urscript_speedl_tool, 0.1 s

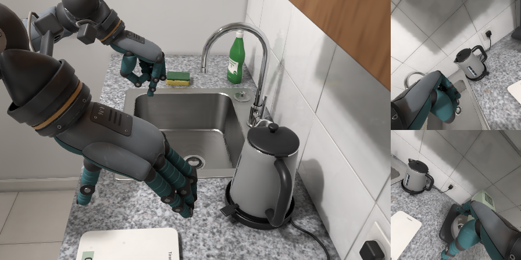R -57 301 278, 0 100 0, 100 0 9, 96, tips 15 -12 123, 21 106 124, 4 106 125, -13 107 122, -28 104 102. L -83 371 646, 8 100 2, -99 8 -13, 0, tips 21 -44 80, 17 -49 125, 6 -44 74, -10 -40 66, -22 -39 60. Camera 674, 3 59 81, 100 -5 0

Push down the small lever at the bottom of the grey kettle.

speedl(in_tool([0.000, 0.000, 0.000, 0.00, 0.00, 0.00]), a=5) # right
rq_move(0) # right
set_thumb([0.000, 0.000, 0.000]) # right
set_index([0.000, 0.000, 0.000]) # right
set_middle([0.000, 0.000, 0.000]) # right
set_ring([0.000, 0.000, 0.000]) # right
set_little([0.000, 0.000, 0.000]) # right
speedl(in_tool([0.161, -0.100, 0.144, 0.30, -0.05, -0.19]), a=5) # left
rq_move(255) # left
set_thumb([0.000, 0.000, 0.000]) # left
set_index([0.000, 0.000, 0.000]) # left
set_middle([0.000, 0.000, 0.000]) # left
set_ring([0.000, 0.000, 0.000]) # left
set_little([0.000, 0.000, 0.000]) # left
